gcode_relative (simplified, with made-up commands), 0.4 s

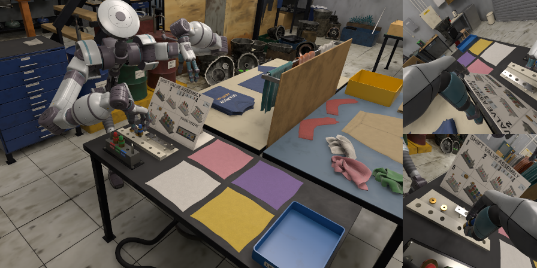R 696 -122 120, 1 0 -100, -29 96 0, 20, tips 22 38 153, 30 77 154, 6 80 155. L 637 193 344, 0 0 -100, -100 0 0, 119, tips 22 14 152, 30 -130 154, 6 -130 154. Base. Camera 1962 -606 941, -69 48 -53, 54 84 5

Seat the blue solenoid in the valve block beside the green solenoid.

T1 G91 G1 X41.2 Y-29.9 Z24.6 A0.0 B0.0 C0.0 S4.6
